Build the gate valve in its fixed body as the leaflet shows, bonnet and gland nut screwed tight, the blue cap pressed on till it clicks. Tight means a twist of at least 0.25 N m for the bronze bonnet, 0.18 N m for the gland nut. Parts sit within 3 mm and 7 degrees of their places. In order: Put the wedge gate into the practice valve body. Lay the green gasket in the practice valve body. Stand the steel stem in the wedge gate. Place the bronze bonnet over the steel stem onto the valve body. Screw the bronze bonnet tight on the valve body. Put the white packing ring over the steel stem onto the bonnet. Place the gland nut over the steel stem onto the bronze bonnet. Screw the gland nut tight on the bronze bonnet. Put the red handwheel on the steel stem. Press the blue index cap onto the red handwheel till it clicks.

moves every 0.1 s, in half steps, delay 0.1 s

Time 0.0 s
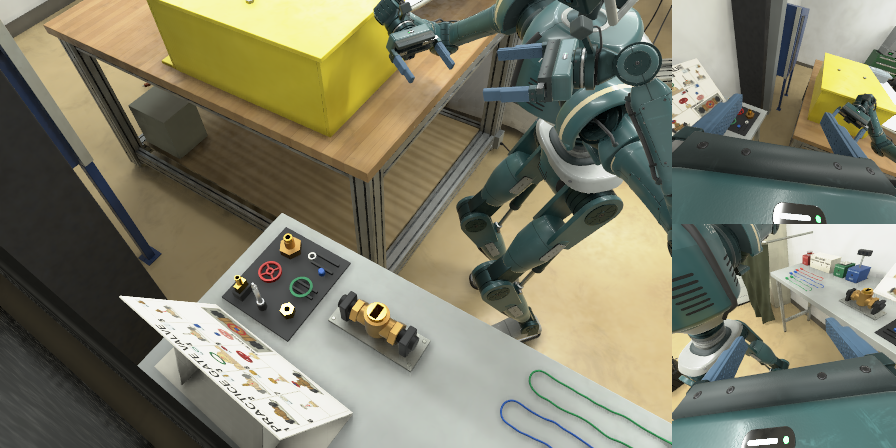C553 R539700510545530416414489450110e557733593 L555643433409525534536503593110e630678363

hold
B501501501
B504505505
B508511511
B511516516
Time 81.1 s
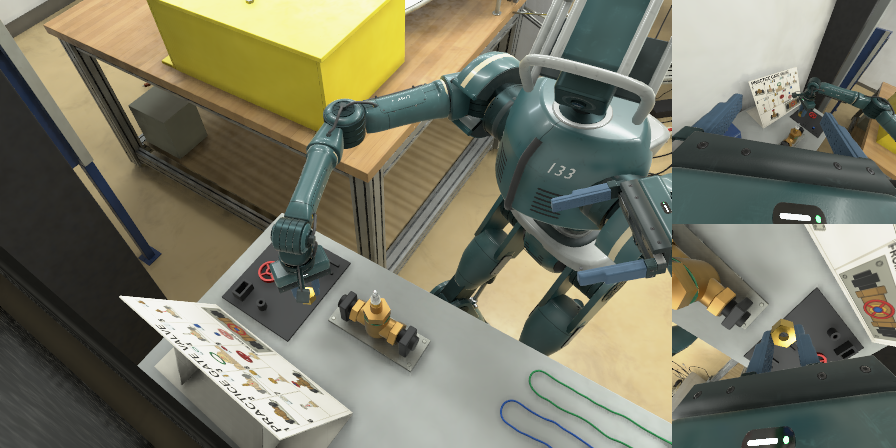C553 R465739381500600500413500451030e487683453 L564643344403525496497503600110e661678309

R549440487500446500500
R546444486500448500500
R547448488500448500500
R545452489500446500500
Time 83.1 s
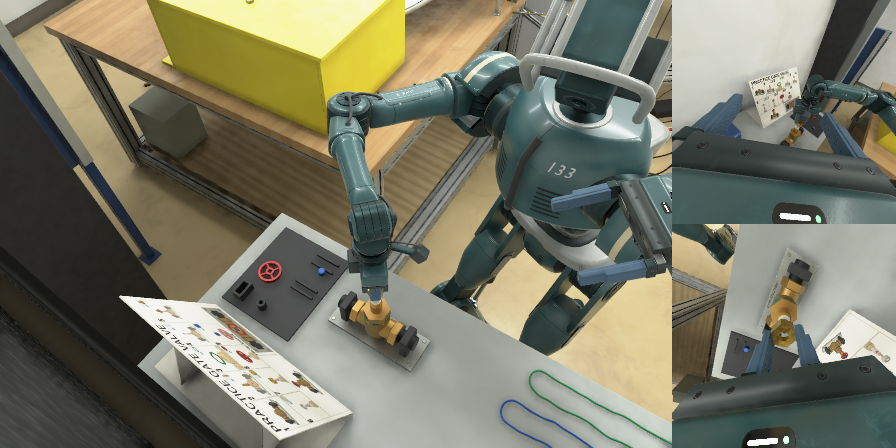C553 R499723373500600500504500400030e489676447 L564643344403525496497503600110e661678309

R498508501
R498510501
R500510500
R500510500
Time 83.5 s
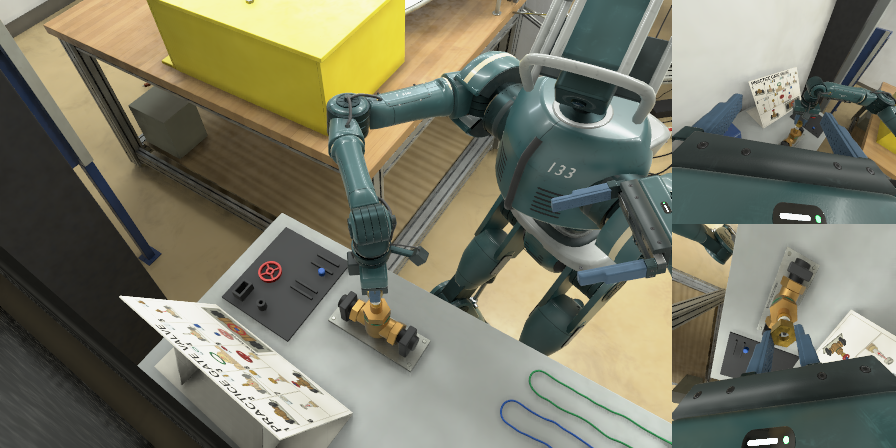C553 R499724373500600500504500400030e489676447 L564643344403525496497503600110e661678309

R500510500
R500510500
R500510500
R500510500
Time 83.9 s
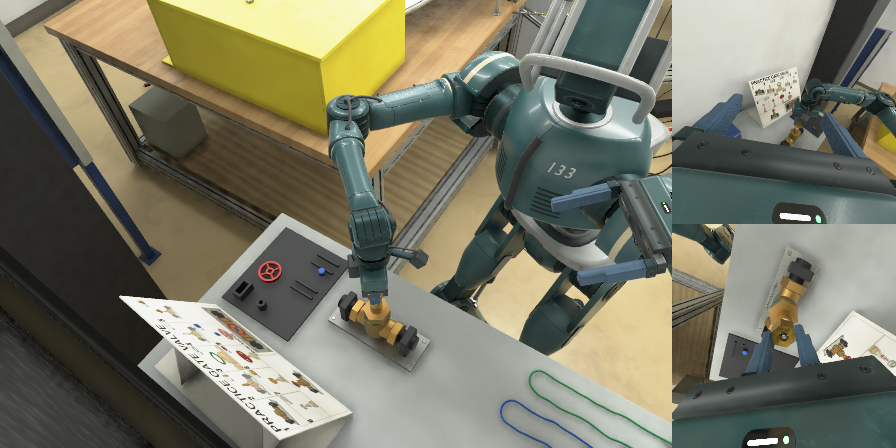C553 R499727373500600500504500400030e489677447 L564643344403525496497503600110e661678309

R500510500
R500510500
R500510500
R500510500
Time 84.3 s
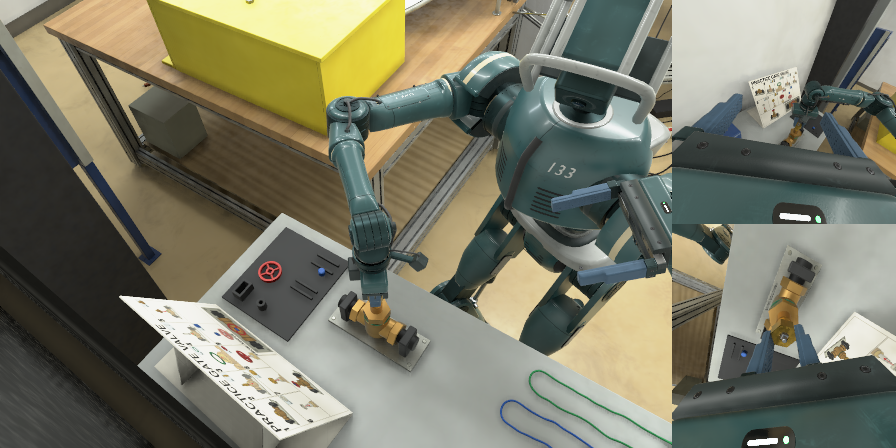C553 R499729373500600500504500400030e489679447 L564643344403525496497503600110e661678309

R500510500
R500510500
R500510500
R500510500
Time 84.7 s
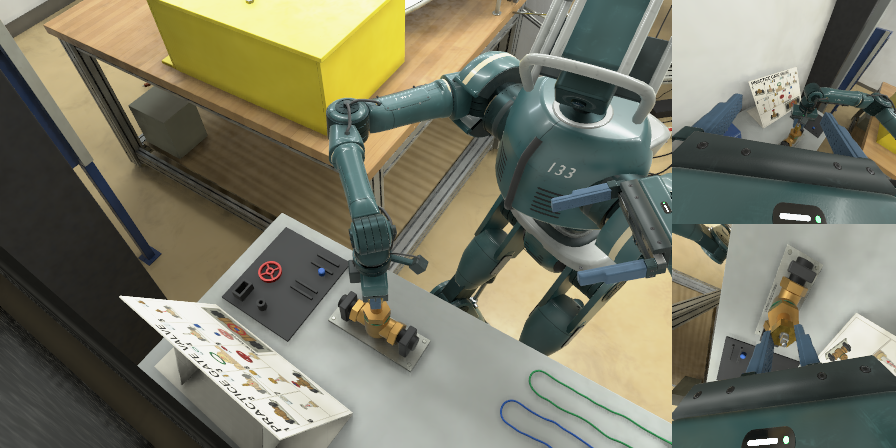C553 R499731373500600500504500400030e489680447 L564643344403525496497503600110e661678309

hold
hold
hold
R500506500500546500500
R500506500500590500500
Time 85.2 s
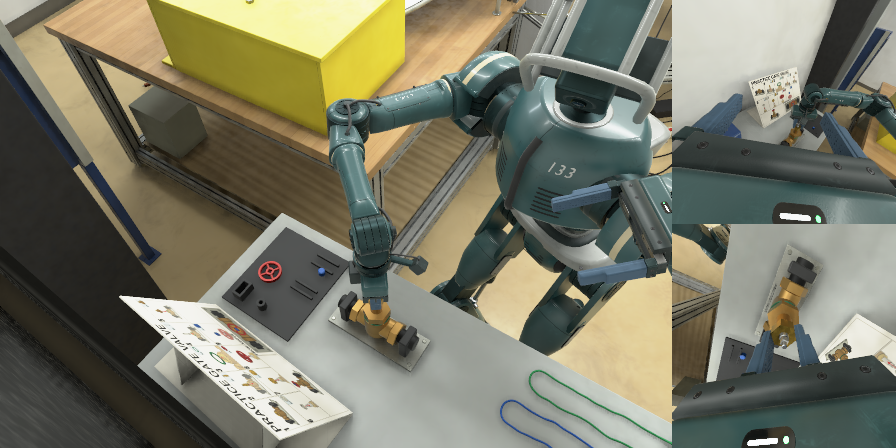C553 R499732373500600500492500400030e489680447 L564643344403525496497503600110e661678309

R500506500500610500500
R500506500500612500500
R500506500500612500500
R499506498500612500500
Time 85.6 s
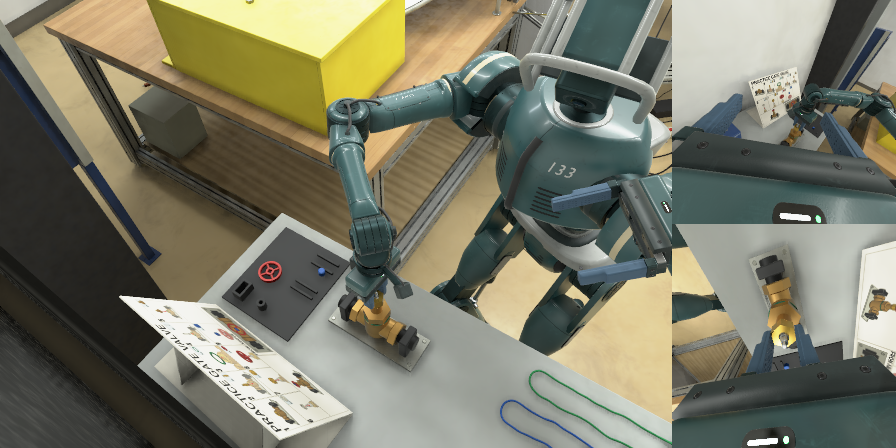C553 R499732373500600500429500429030e489680447 L564643344403525496497503600110e661678309

R499506498500612500500
R499506498498612501500
R497506499498612501500e500494500
R497506499500612500500
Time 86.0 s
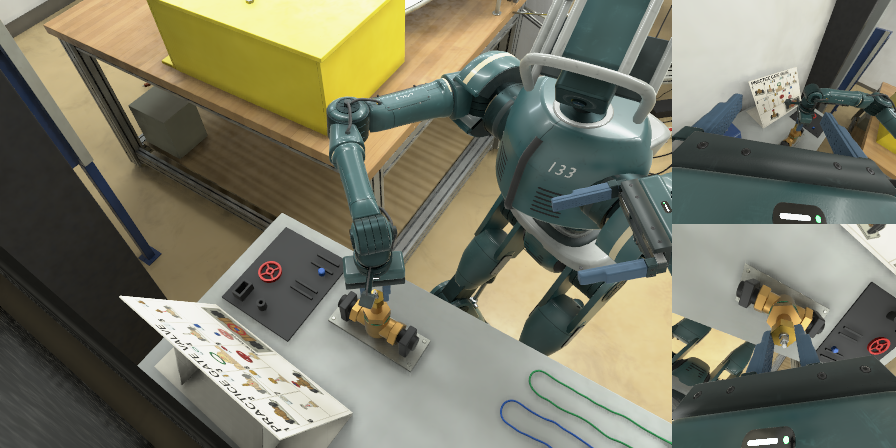C553 R499732373500600500400500502030e489679447 L564643344403525496497503600110e661678309

R497506497500612500500
R497506497498612501500
R497506497498612501500
R495506498498612501500
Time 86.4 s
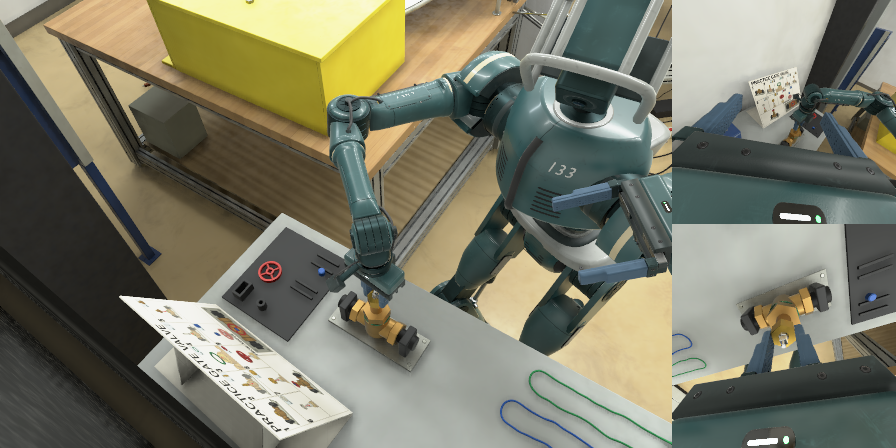C553 R499732373500600500441500581030e489678447 L564643344403525496497503600110e661678309

R496506500498612501500
R496506500500612500500e501490502
R496506500500612500500
R496506500498612501500
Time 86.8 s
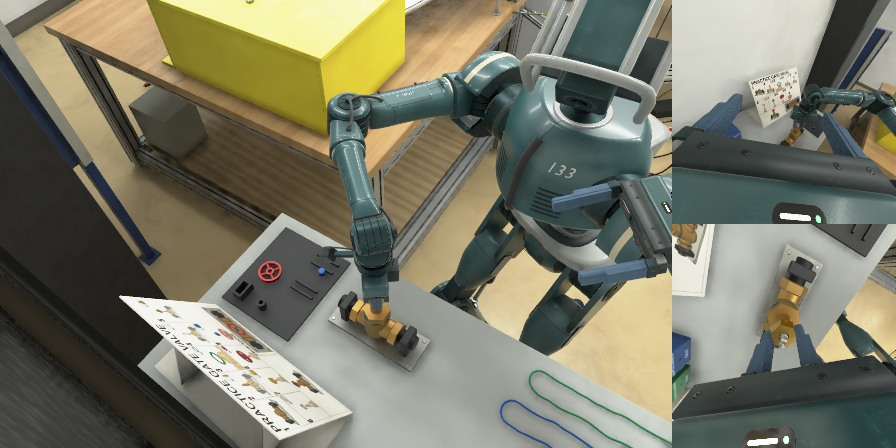C553 R499732373500600500508500600030e489677447 L564643344403525496497503600110e661678309

R496506500498612501500
R494506502500610500500
R494506502500592500500
R496506501501570502515
